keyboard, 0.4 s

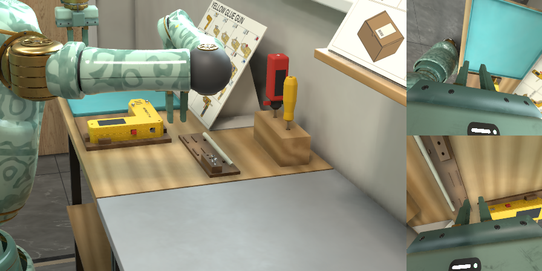R -54 532 1485, 0 100 0, -95 0 -30, 20. L -336 456 1795, 0 100 0, 96 0 29, 25. Base. Camera 616, 1 36 93, 100 -2 0

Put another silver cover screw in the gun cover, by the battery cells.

R> d54 f1 s76
